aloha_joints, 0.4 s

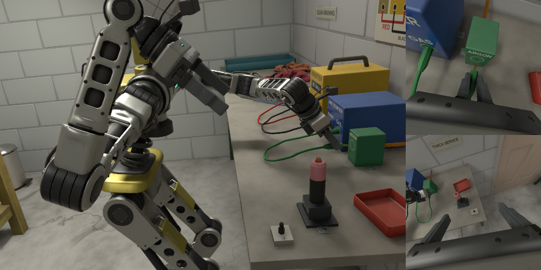R joints -34 77 102 126 -78 110 25, 273 -420 332, 71 0 -71, 0 -100 0, 110. L joints 75 -4 -74 70 -144 89 71, 573 -67 69, 57 4 -82, 8 -100 0, 15. Torso joints 352. Base. Camera 308 -963 480, -13 92 -37, 99 10 -10
[1.311, -0.062, -1.289, 1.222, -2.506, 1.562, 1.239, 0.14, -0.590, 1.349, 1.785, 2.203, -1.361, 1.922, 0.442, 1.00, 0.352, 0.000, 0.000, 0.000]

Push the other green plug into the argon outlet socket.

[1.319, -0.080, -1.288, 1.160, -2.510, 1.532, 1.227, 0.00, -0.590, 1.348, 1.785, 2.203, -1.360, 1.922, 0.442, 1.00, 0.352, 0.000, 0.000, 0.000]
